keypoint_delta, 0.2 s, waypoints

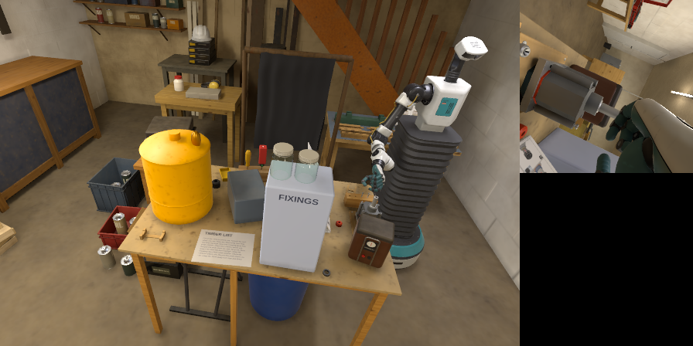R 577 856 1133, -84 30 -45, 48 1 -88, 8, tips 17 30 107, 18 64 108, 6 43 73, -10 40 66, -21 39 59. Base. Camera 1038, 3 57 82, 100 -5 0

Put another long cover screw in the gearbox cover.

R514514502490507542484506529i500501500m500500500r500500500l499500500 B500500500
